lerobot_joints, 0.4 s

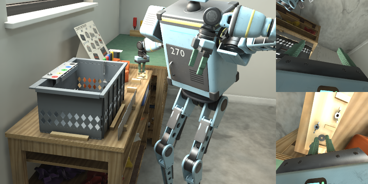R joints -44 20 77 62 68 -76 13, -270 -683 21, -2 1 -100, 96 -27 -2, 23. L joints 142 66 -100 132 -72 86 -152, 367 249 383, 16 -13 -98, 62 78 0, 110. Torso joints 460. Base. Camera 1344 902 703, -66 -66 -36, -72 69 5
{"right_j1.pos": -43.8, "right_j2.pos": 19.7, "right_j3.pos": 76.6, "right_j4.pos": 61.9, "right_j5.pos": 68.4, "right_j6.pos": -76.0, "right_j7.pos": 12.8, "right_grip.pos": 21, "left_j1.pos": 142.3, "left_j2.pos": 65.6, "left_j3.pos": -99.6, "left_j4.pos": 131.8, "left_j5.pos": -72.4, "left_j6.pos": 85.6, "left_j7.pos": -152.3, "left_grip.pos": 100, "t1.pos": 459.9, "forward.pos": 0.0, "left.pos": 0.0, "turn_left.pos": 0.0}

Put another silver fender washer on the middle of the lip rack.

{"right_j1.pos": -48.1, "right_j2.pos": 15.1, "right_j3.pos": 78.1, "right_j4.pos": 83.4, "right_j5.pos": 68.7, "right_j6.pos": -83.0, "right_j7.pos": 26.6, "right_grip.pos": 11, "left_j1.pos": 142.2, "left_j2.pos": 65.5, "left_j3.pos": -99.6, "left_j4.pos": 131.8, "left_j5.pos": -72.4, "left_j6.pos": 85.6, "left_j7.pos": -152.3, "left_grip.pos": 100, "t1.pos": 459.9, "forward.pos": 0.2, "left.pos": 0.1, "turn_left.pos": 0.0}
